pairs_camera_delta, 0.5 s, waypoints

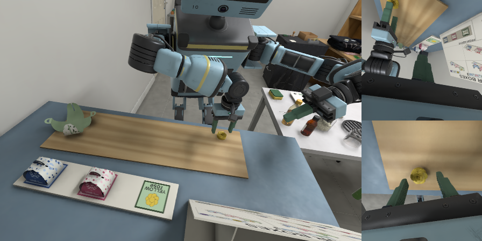R 173 39 718, -7 76 64, -99 2 -14, 62. L 333 -10 528, -86 45 25, 11 64 -76, 0. Base. Camera 534, 7 -76 -64

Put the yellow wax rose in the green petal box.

R: position x=+6 y=+6 z=+9 rotation rx=+0.1 ry=+0.0 rz=+0.0 | L: position x=+0 y=+0 z=+0 rotation rx=-0.1 ry=+0.0 rz=+0.0 grip=+1 | base forward=+0 left=+0 turn_left=+0.0
